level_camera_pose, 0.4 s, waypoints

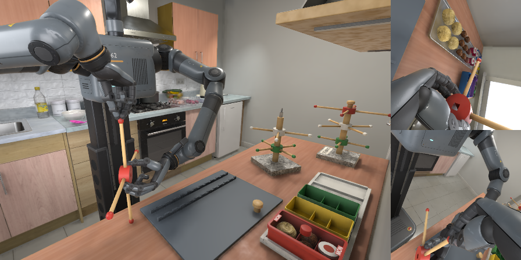R -205 114 515, 1 100 1, 41 -1 91, 0, tips 17 44 124, 24 55 125, 6 51 124, -13 41 63. L -195 301 518, -89 -27 -37, -8 -71 70, 46, tips 17 -14 123, 26 -76 125, 6 -76 125, -14 -43 56. Base. Camera 474, 0 30 95, 100 0 0
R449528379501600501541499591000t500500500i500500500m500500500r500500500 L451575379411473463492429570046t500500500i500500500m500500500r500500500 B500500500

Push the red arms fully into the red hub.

R449531379500600501541499591000t501507498i500497499m500497499 L452575380411474463491429570031t505458487i500520495m499521493
